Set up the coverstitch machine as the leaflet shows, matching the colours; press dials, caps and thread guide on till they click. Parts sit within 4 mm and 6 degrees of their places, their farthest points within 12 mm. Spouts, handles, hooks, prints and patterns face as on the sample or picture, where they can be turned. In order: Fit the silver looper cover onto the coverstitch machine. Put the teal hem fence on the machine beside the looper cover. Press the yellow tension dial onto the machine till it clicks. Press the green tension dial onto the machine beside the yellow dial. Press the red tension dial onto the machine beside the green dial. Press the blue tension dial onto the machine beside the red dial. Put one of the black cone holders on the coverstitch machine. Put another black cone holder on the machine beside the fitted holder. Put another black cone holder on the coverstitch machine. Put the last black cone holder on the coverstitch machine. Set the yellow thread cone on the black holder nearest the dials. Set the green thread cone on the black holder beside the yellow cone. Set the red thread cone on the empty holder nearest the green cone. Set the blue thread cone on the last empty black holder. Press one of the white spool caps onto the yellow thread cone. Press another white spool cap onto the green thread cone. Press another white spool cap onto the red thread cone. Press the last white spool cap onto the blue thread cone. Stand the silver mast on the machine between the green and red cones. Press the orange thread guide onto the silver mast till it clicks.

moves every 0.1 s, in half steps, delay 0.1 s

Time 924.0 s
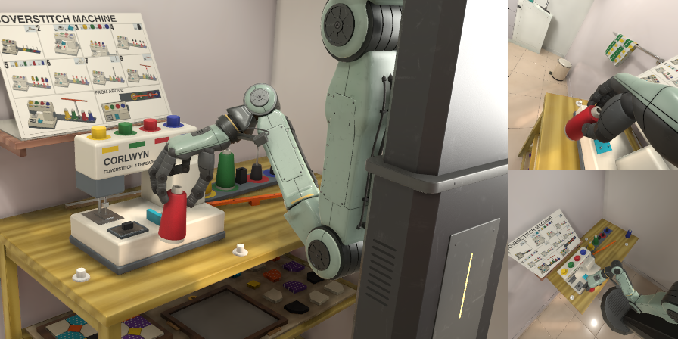C518 R470610535476597491406474478037t519526648i531581650m508582650r486551567e548619499

R558480588500522500500
R556482591500524500500
R553486594500526500500
R546490597501528498500
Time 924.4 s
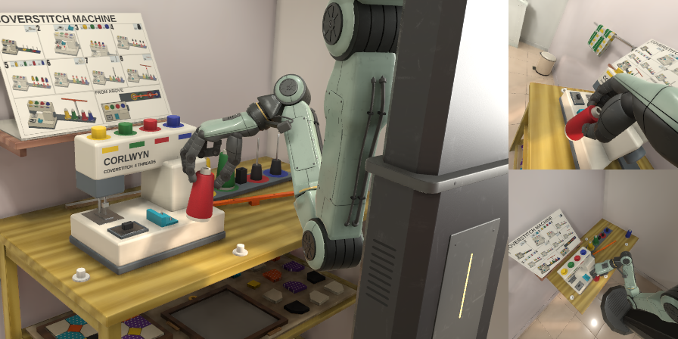C518 R484606557472596495404472497037t519526648i531581650m508582650r486551567e546619508

R542490599502530497500
R536490601504532495500
R532490603504532495500
R527490605504532495500
